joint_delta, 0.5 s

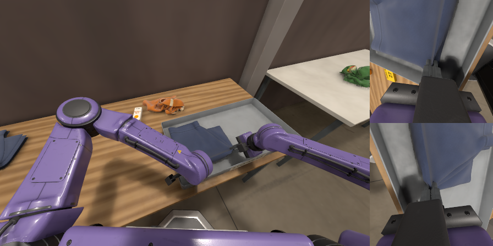R joints 108 81 63 133 -80 -68 -45, 432 -229 51, 29 28 -92, 84 39 38, 6. L joints 102 13 75 126 -75 -103 78, 344 -13 49, 38 6 -92, -86 -34 -38, 4. Torso joints 672. Base. Camera 128 1 585, 66 2 -75, 3 -100 0

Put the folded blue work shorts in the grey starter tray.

R496504494503491502499514 L495493494499493505505516 B500500500
